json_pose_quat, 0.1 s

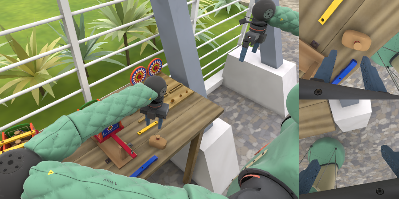R 450 -440 302, 0 0 -100, 0 -100 0, 110. L 549 88 121, 0 1 -100, -88 -47 0, 44. Base. Camera 103 526 833, 54 -50 -67, -68 -73 0
{"right": {"position": [0.450, -0.440, 0.302], "rotation": [0.000, -1.000, 0.000, 0.001], "gripper": 0.110}, "left": {"position": [0.549, 0.088, 0.121], "rotation": [0.004, -0.857, 0.516, 0.001], "gripper": 0.044}, "base": [0.000, 0.000, 0.000]}

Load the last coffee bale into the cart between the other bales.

{"right": {"position": [0.450, -0.440, 0.301]}, "left": {"position": [0.533, 0.078, 0.096], "rotation": [0.000, -0.843, 0.538, 0.000]}}
